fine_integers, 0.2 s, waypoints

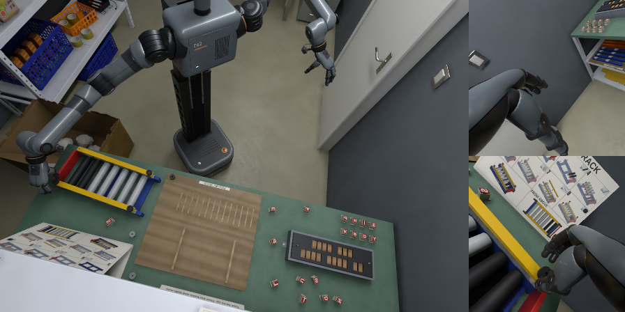R 199 -836 108, 0 0 -100, 82 -57 0, 38, tips 14 17 124, 26 71 125, 6 71 125, -13 40 66. L 396 442 324, 0 0 -100, -90 -43 0, 96, tips 17 13 122, 29 -106 123, 6 -107 125, -18 -107 121. Base. Camera 857 -431 1178, -32 30 -90, 53 84 9
19903,-83608,10812,27794,14569,-22,3801,1393,1663,12396,2570,7083,12451,560,7145,12462,-1307,3984,6647,39606,44246,32446,-26573,16729,-59,9600,1686,1266,12195,2906,-10598,12349,560,-10690,12459,-1799,-10702,12099,0,0,0

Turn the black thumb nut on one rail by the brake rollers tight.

19094,-80962,10726,27793,14540,36,3104,1860,2436,12342,2572,7097,12449,560,7114,12465,-1328,3995,6593,39675,44357,32413,-26574,16741,-50,9600,1686,1263,12196,2906,-10596,12349,560,-10688,12460,-1799,-10704,12098,-2,0,38
